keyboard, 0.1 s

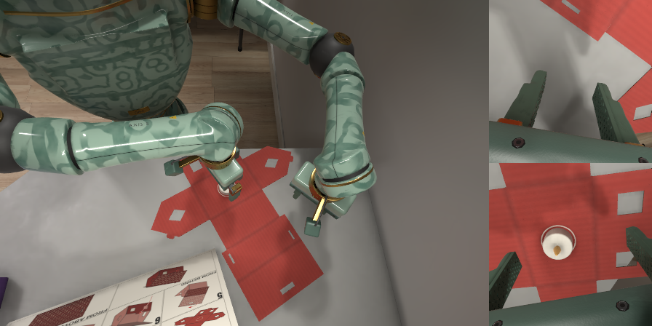R -17 569 207, 0 100 0, -61 0 79, 110. L 190 560 148, 5 100 2, -79 3 62, 50. Base. Camera 632, 7 92 39, 100 -8 0

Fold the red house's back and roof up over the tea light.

R> a18 f6 w6 e2 x1 L> a9 f8 s3 e1
